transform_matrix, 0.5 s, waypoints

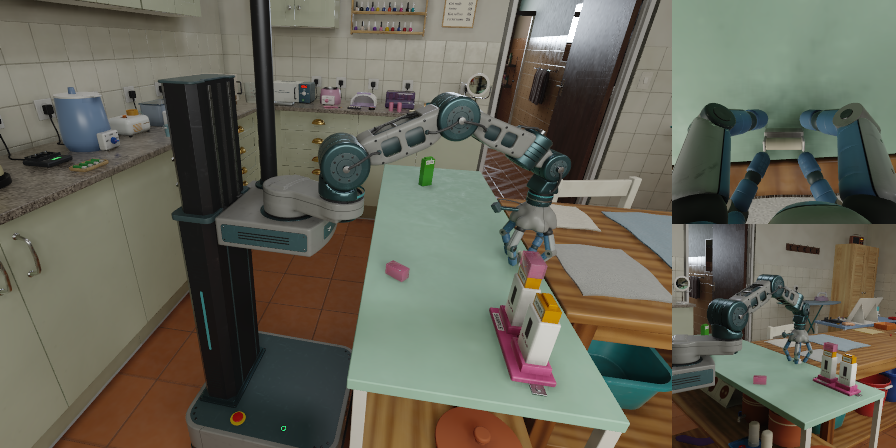R 699 91 21, -1 0 -100, 72 69 0, 59, tips 0 -39 158, 39 0 157, 0 39 157, -39 0 157. Base. Camera 363 -879 534, -17 88 -44, 98 21 3
matrix: -0.689 0.725 -0.005 0.699 0.725 0.689 0.000 0.091 0.004 -0.004 -1.000 0.021; gripper: 0.059; thumb: 0.000 -0.039 0.158; index: 0.039 0.000 0.157; middle: 0.000 0.039 0.157; ring: -0.039 0.000 0.157
base: 0.000 0.000 0.000

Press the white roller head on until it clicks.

matrix: -0.689 0.725 -0.003 0.699 0.725 0.689 0.000 0.091 0.003 -0.002 -1.000 0.021; gripper: 0.029; thumb: 0.000 -0.021 0.158; index: 0.021 0.000 0.158; middle: 0.000 0.023 0.158; ring: -0.023 0.000 0.158
